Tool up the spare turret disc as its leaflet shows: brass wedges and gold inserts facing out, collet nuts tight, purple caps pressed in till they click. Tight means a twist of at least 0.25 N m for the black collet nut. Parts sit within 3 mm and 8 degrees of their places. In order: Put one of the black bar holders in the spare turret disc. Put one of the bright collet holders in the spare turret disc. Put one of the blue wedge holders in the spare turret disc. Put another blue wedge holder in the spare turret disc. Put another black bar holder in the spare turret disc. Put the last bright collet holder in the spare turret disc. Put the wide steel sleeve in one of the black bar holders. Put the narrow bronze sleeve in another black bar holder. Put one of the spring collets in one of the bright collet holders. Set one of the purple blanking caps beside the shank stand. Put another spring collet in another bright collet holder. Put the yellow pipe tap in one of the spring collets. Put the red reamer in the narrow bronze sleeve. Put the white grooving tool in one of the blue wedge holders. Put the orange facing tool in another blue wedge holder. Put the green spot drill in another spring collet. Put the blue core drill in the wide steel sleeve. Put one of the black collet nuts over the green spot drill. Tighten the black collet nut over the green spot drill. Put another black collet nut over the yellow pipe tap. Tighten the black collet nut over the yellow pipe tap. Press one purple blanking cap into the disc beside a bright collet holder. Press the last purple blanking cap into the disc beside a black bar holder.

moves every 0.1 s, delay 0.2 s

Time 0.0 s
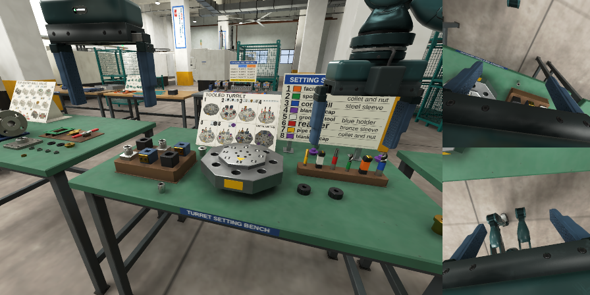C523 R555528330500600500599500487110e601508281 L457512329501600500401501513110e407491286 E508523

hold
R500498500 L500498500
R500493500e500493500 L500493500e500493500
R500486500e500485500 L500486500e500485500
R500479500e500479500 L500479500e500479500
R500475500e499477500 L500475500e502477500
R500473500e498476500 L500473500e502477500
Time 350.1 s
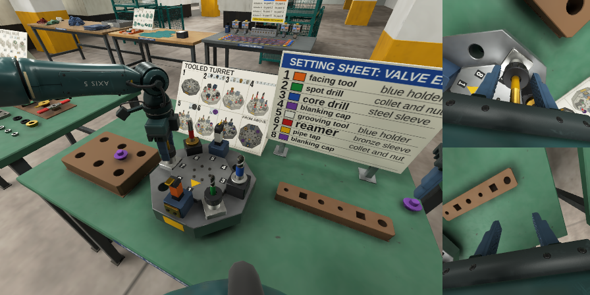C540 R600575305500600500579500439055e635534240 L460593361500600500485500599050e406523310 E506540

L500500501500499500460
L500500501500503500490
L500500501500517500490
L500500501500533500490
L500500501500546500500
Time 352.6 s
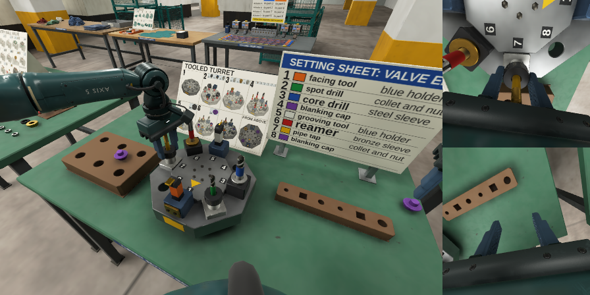C540 R600575305500600500579500439055e635534240 L460594360500600500426500432041e404531311 E506540

L501500500500558500500
L501500500500552500500
L501500500500542500500
L501500500500525500500
hold
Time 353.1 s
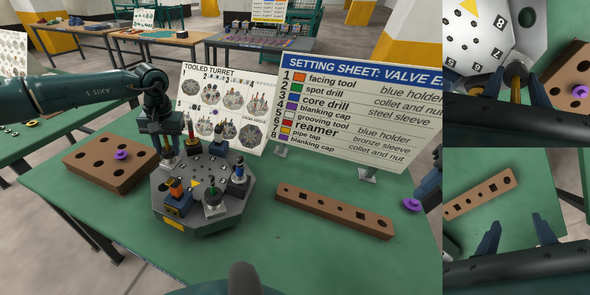C540 R600575305500600500579500439055e635534240 L460594360500600500402500520041e404533311 E506540

hold
L501500500500500500500
L501500500500500500515
L501500500500500500511
hold
hold
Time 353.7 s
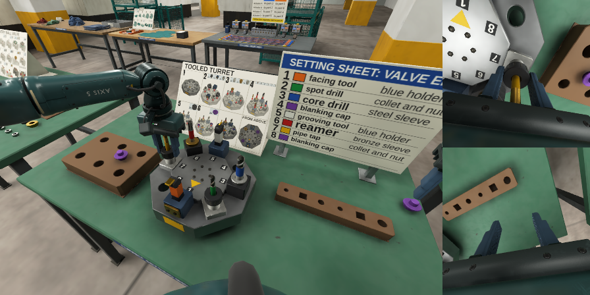C540 R600575305500600500579500439055e635534240 L460594360501600500404501529048e404533311 E506540

L499500500500497500500
L499500500500484500500e501495500
L500500500500468500500
L501499500500454500500
L501500500500446500500
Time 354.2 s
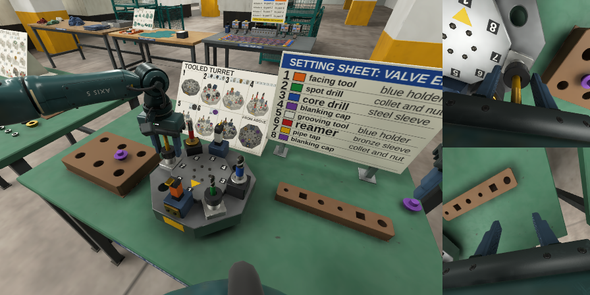C540 R600575305500600500579500439055e635534240 L460593360501600500401501513052e404531311 E506540

L500500500500443500500
L500500500500442500500
L500500500500442500500e501495500
L500500500500442500500
L500500501500442500500
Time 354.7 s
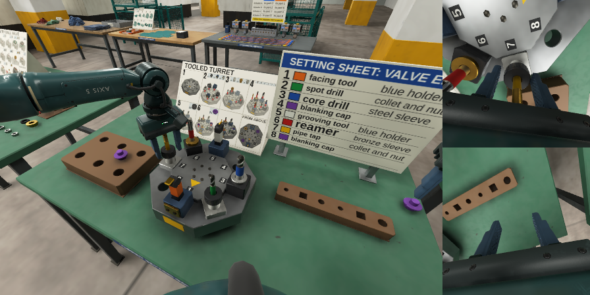C540 R600575305500600500579500439055e634534240 L460593360501600500435500424052e404530311 E506540

L500500501500442500500
L500500501500442500500
L500500500500442500500e501495500
L500500500500442500500
L500500500500442500500
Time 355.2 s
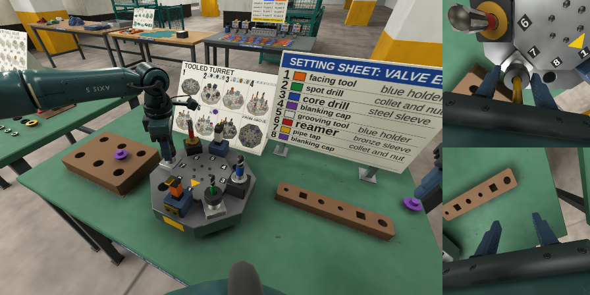C540 R600575305500600500579500439055e634534240 L460593361501600500534500406052e405529311 E506540

L500500500500442500500
L500500500500442500500
L500500500500442500500e502494500
L499500500500442500500
L499499501500442500500
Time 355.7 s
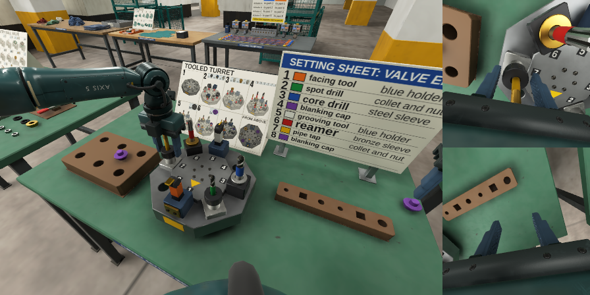C540 R600575305500600500579500439055e635534240 L460594361500600500599500483052e405527311 E506540

L499500500500442500500
L500500500500442501500
L500500499500442500500e502494500
L500500500500442500500
L499500499500444500500
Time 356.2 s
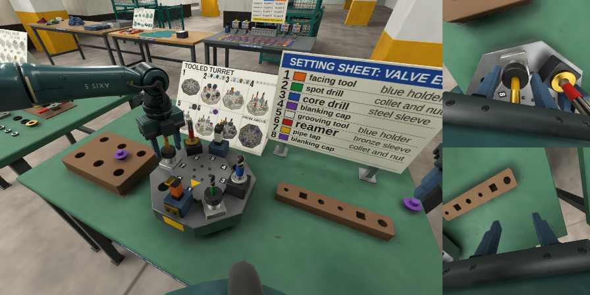C540 R600575305500600500579500439055e635534240 L460593361500600500563500577052e406525311 E506540

L500500499500449500500
L500500500500458500460
L500500500500475500460
L500500500500491500460
L500500500500499500460
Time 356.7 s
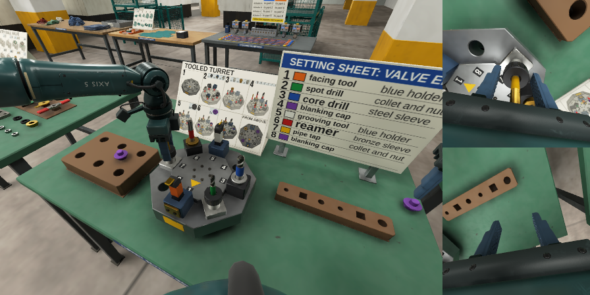C540 R600575305500600500579500439055e634534240 L460593361500600500480500598048e406523310 E506540

L499500501500500500490
L499500501500500500490
L500500501500503500490
L500500501500517500500
L500500501500533500500e500500500
L500500501500546500500
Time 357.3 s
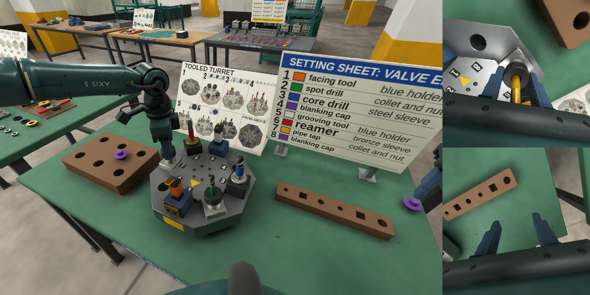C540 R600575305500600500579500439055e634534240 L460593360500600500480500598042e406523311 E506540

L500500501500554500500
L500500501500558500500
L500500502500559500500
L501500502500559500500
L501500502500559500500e500502500
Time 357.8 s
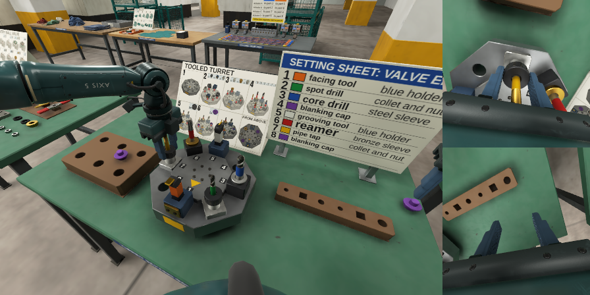C540 R600575305500600500579500439055e635534240 L459594360500600500564500577042e405526311 E506540

L501500501500559499500
L501500501501559499500
L501500501501559499500
L502500501501559499500
L502500501500559500500e501501501
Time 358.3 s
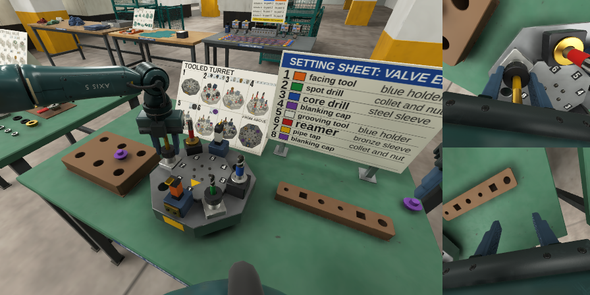C540 R600575305500600500579500439055e635534240 L459593360500600500598500483042e405527311 E506540

L502500501500560500500
L502500501500560499500
L502500501501559499500
L502500500501559499500
L502500500500559500500e500502500
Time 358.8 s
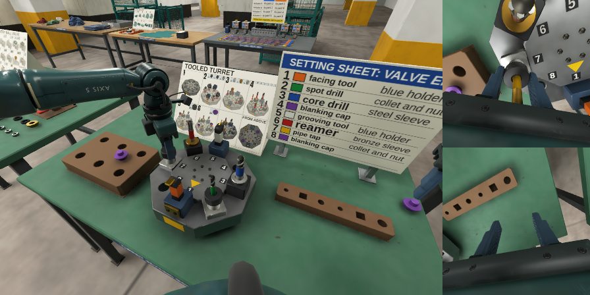C540 R600575305500600500579500439055e635534240 L459594361500600500533500406042e404530311 E506540

L502500500500559500500
L502500500500559500500
L502500500500559499500
L502500500500559499500e500500500
L502500500500559500500
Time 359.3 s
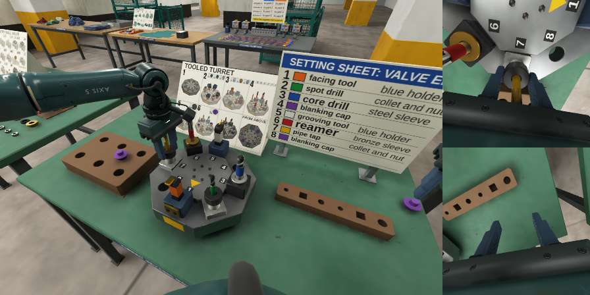C540 R600575305500600500579500439055e635534240 L459594360500600500434500425042e404531311 E506540

L502500500500558500500
L501500500500553499500
L501500501500544499500
L502500500500527500500
hold
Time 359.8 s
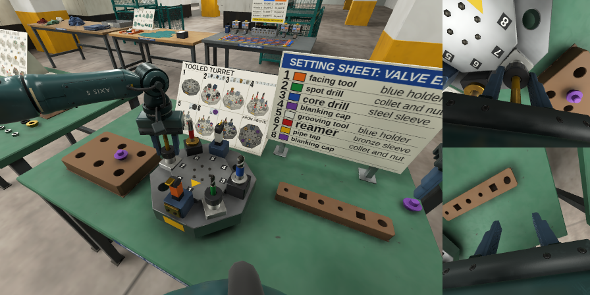C540 R600575305500600500579500439055e635534240 L459594360501600500401501512041e404532311 E506540

L501500500500503500500
hold
hold
L502500500500509499500
L501500500500516499500
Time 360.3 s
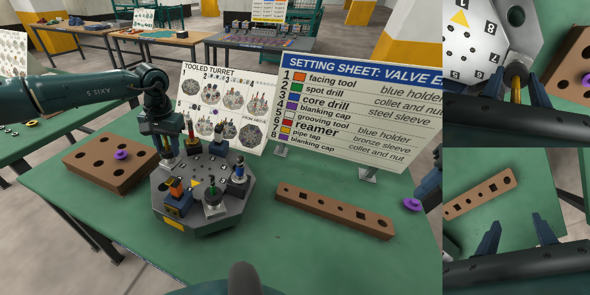C540 R600575305500600500579500439055e635534240 L459594360500600499404500528042e404532311 E506540

L501500500500519500500
L501500500500517500500
L501500500500511499500
L501500500
hold
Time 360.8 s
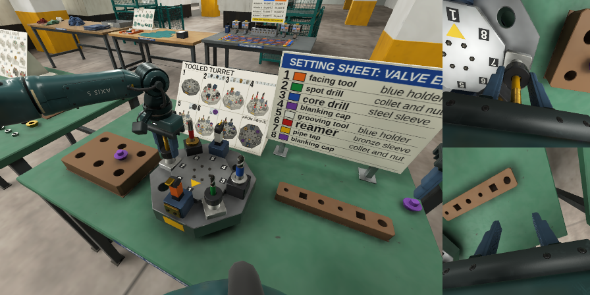C540 R600575305500600500579500439055e635534240 L459594360500600500413500550041e404533311 E506540

hold
L501500500500502500514
L501500500500502500513
hold
hold
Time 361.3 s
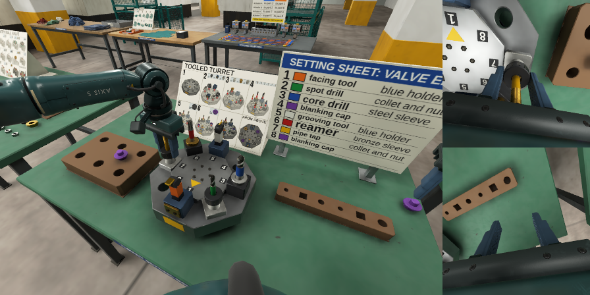C540 R600575305500600500579500439055e634534240 L460594360500600500415500552051e404533311 E506540

hold
hold
L500497500
L500491500
L500480500e500487498
L499468499
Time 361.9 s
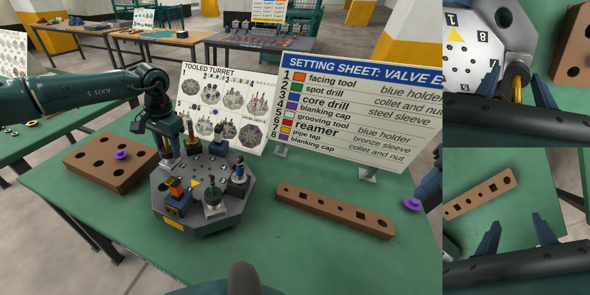C540 R600575305500600500579500439055e635534240 L460593360500600500415500553054e404532311 E506540

L500459499
L500454500
L497458501500497500500
L493466502500491500500
L485482505500482500484
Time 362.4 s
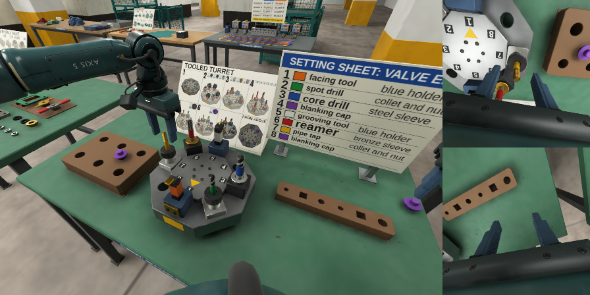C540 R600575305500600500579500439055e634534240 L460573360500600500415500552054e405523309 E506540

L476501508500470500500
L470514510500462500500
L468518510500459500500
L468518510500459500500e487506493
L468518510500459500500e489505494
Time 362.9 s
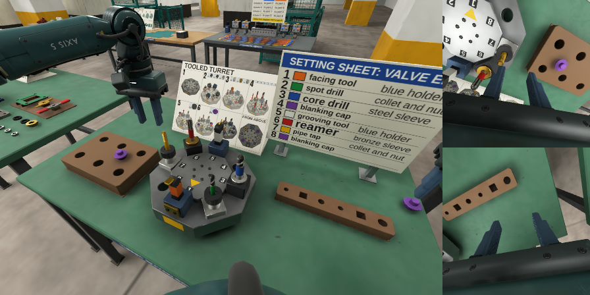C540 R600575305500600500579500439055e635534240 L449570364501600500400501507038e400523306 E506540

L468518510500459500500e490505494
L468518510500459500500
L468518510500459500500
L468518510500459500500
L467518510500459501500
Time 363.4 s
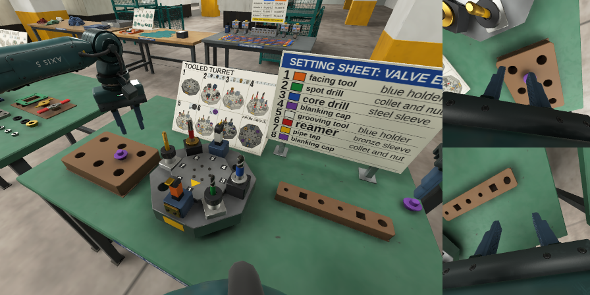C540 R600575305500600500579500439055e634534240 L431580369501600500423501437038e394527303 E506540

L468518510500459501500
L471520509500462500500
L474523508500467500500
L481526506500477500500
L491527503500489500500
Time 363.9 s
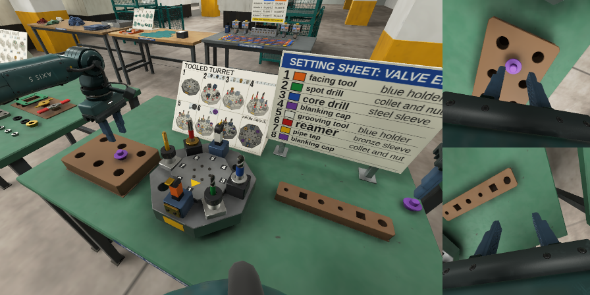C540 R600575305500600500579500439055e634534240 L415590374501600500484500401038e393532303 E506540

L498520501e501504501
L501510500
hold
hold
hold
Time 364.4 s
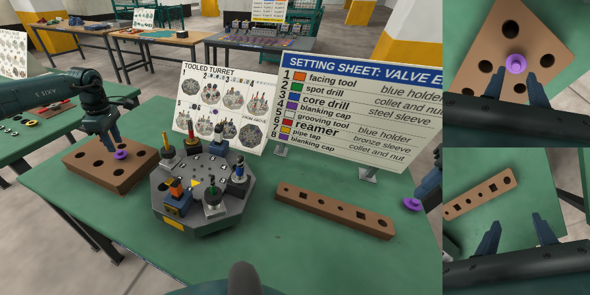C540 R600575305500600500579500439055e634534240 L411600375501600500500500400038e393534303 E506540

L501509501
L502517502501500501500
L502520501
L502516500
L500509500
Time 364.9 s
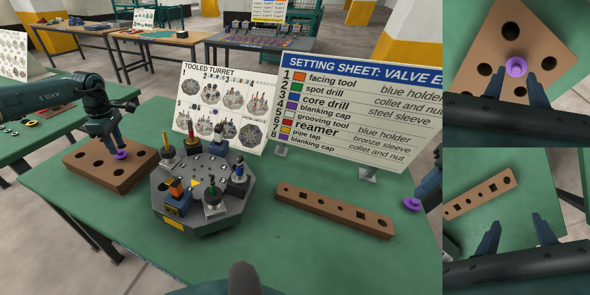C540 R600575305500600500579500439055e634534240 L412605375500600500500500400038e394537304 E506540

hold
L500500500
L500500500500500500462
L500500500
hold
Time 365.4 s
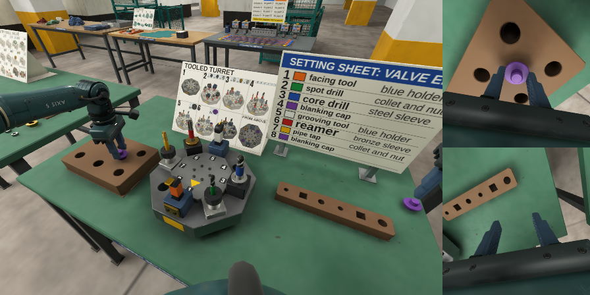C540 R600575305500600500579500439055e634534240 L412608375500600500499500400037e394538304 E506540

hold
hold
hold
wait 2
L500493500
L502485498
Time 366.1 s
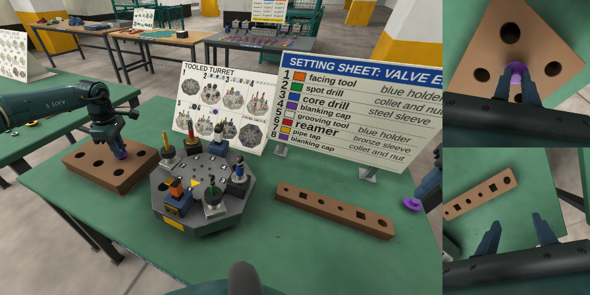C540 R600575305500600500579500439055e634534240 L412608375500600500499500400019e394538304 E506540

L512481490
L524483481
L535486472
L542488466
L545490464
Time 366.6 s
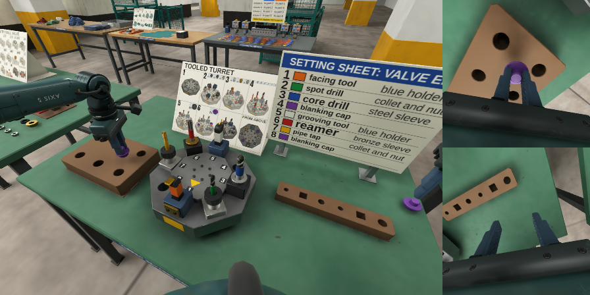C540 R600575305500600500579500439055e635534240 L421600368500600501499501400019e390534301 E506540

L545490464
L545490463e503489501
L546490464e506489504
L546490464
L543493466
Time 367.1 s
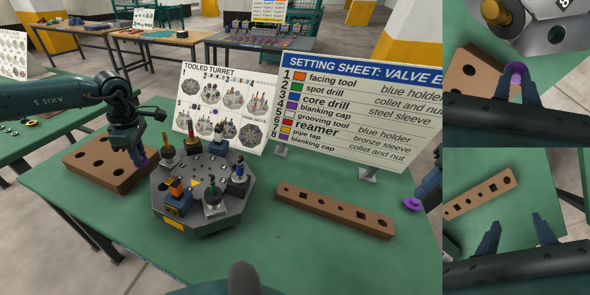C540 R600575305500600500579500439055e634534240 L445594349500600501499501400019e390529300 E506540

L529504476
L515513488
L505512496
L502505499
L500501500
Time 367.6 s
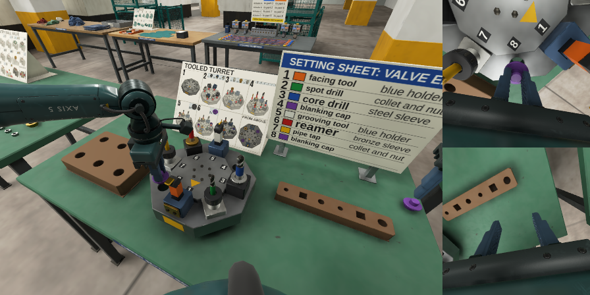C540 R600575305500600500579500439055e635534240 L459596339500600500500500400019e394529303 E506540

hold
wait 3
L499500501
hold
hold
hold
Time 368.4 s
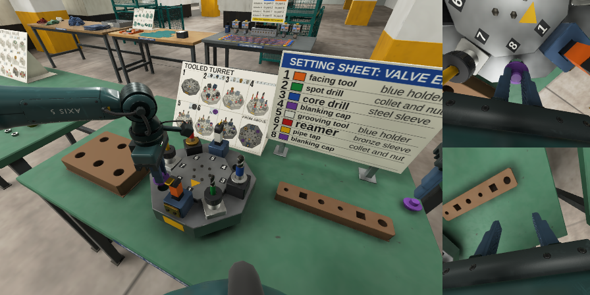C540 R600575305500600500579500439055e634534240 L459596339500600500499500400019e394529303 E506540

L500503500
L500507499500500501500
L500511499
L500512499500500501500
L500511500
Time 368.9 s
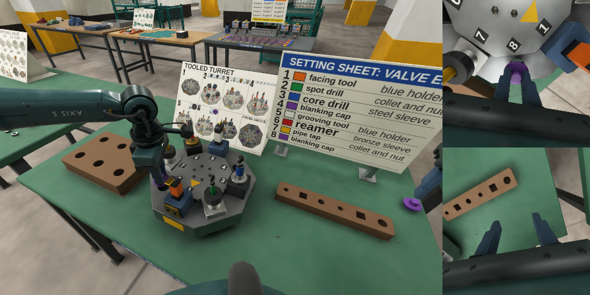C540 R600575305500600500579500439055e634534240 L459599339499600500499500400019e394530304 E506540

L500509500
L500509500
L500509500
L500508500
L500508500
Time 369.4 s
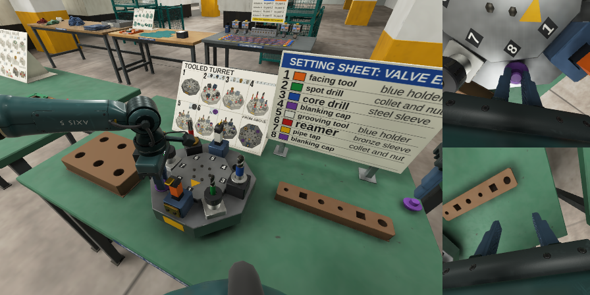C540 R600575305500600500579500439055e634534240 L459604339499600500499500400019e395533305 E506540

L500510500
L500510500
L500511500
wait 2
L500507500
L500504500
L500501500
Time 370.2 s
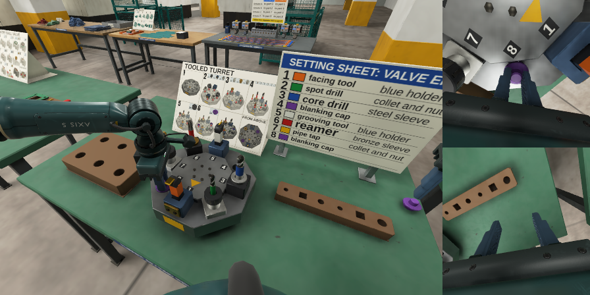C540 R600575305500600500579500439055e634534240 L459604339499600501500501400019e395533305 E506540

L500498500
L500497500
hold
hold
R504504502500499500483 L500499500500500500514
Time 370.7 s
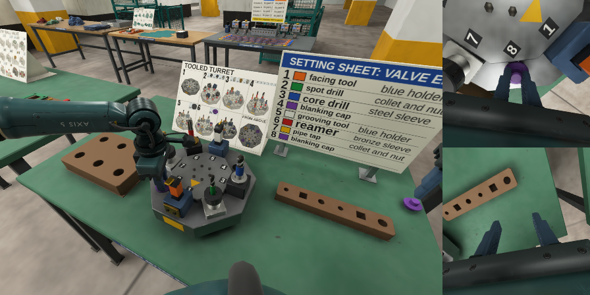C540 R600575305500600500579500439055e635534240 L459604339499600501500501400019e395533304 E506540

R510509506 L500500500500500500510
R519517513500498500500
R526524519500496500500 L500500500
R533529523500495500500 L500495500e501494500
R538532526500494500500 L500487500
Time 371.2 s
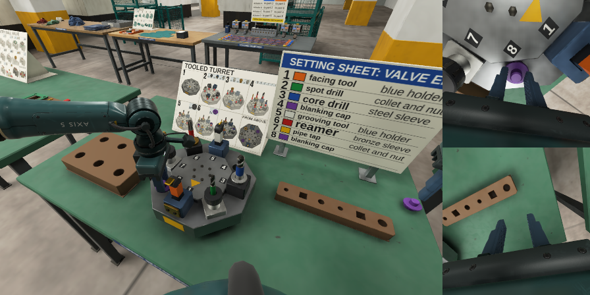C540 R607581310500600500581500441038e634535241 L459604339499600501500501400029e395533304 E506540

R540535528501494500500 L499475499
R539535528501494500500 L495467498
R540535527501494499500 L479468493
R539534527501494499500 L463473486
R535531525501495499500 L452478482
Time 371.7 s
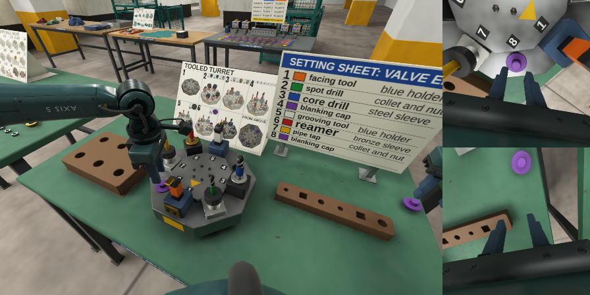C540 R627599324499600500587500450038e633537250 L455591338499600501499501400029e391528300 E506540

R530526522501496499500e491503528 L448480481499500500500
R523519517500497500500 L446480480
R514511511501498500500 L447480480
R506505505 L451482482500500500500
L457485484
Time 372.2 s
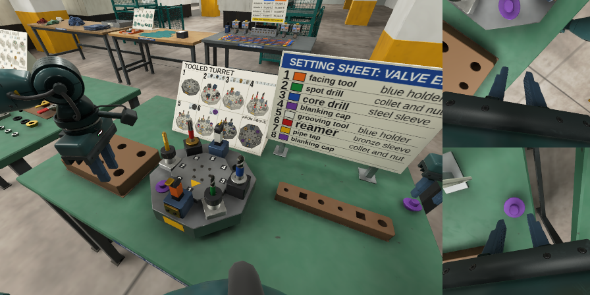C540 R641611334499600500590501456038e629539262 L428580327499600501500501400029e374530277 E506540

L469489488499500500500
L481493493
L491497497
hold
hold
